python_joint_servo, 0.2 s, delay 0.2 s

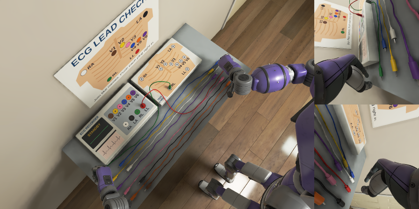R joints 56 60 -57 119 -1 -92 42, 477 -367 83, 5 -70 -71, 99 -3 10, 5, tips 16 32 124, 15 62 126, 6 43 74, -10 40 66. L joints 92 71 -97 83 39 -7 -8, 596 442 59, 55 44 -71, -64 77 -2, 5, tips 15 -32 124, 16 -62 125, 6 -43 74, -10 -40 66. Torso joints 452. Base. Camera 401 243 1054, 20 -21 -96, -75 -66 -1
right.servo_j([0.985, 1.043, -0.997, 2.083, -0.019, -1.608, 0.728])
right.gripper.move(0.005)
right.move_thumb(0.016, 0.032, 0.124)
right.move_index(0.015, 0.062, 0.126)
right.move_middle(0.006, 0.043, 0.074)
right.move_ring(-0.010, 0.040, 0.066)
left.servo_j([1.603, 1.234, -1.699, 1.455, 0.677, -0.129, -0.134])
left.gripper.move(0.005)
left.move_thumb(0.015, -0.032, 0.124)
left.move_index(0.016, -0.062, 0.125)
left.move_middle(0.006, -0.043, 0.074)
left.move_ring(-0.010, -0.040, 0.066)
torso.move(0.452)
base.move(0.000, 0.000, 0.000)

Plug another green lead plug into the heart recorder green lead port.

right.servo_j([0.951, 1.008, -1.092, 2.009, -0.201, -1.623, 0.677])
right.move_thumb(0.015, 0.032, 0.124)
right.move_index(0.015, 0.061, 0.126)
right.move_middle(0.007, 0.042, 0.073)
left.servo_j([1.627, 1.228, -1.730, 1.448, 0.698, -0.118, -0.150])
left.move_index(0.015, -0.061, 0.126)
left.move_ring(-0.010, -0.041, 0.066)
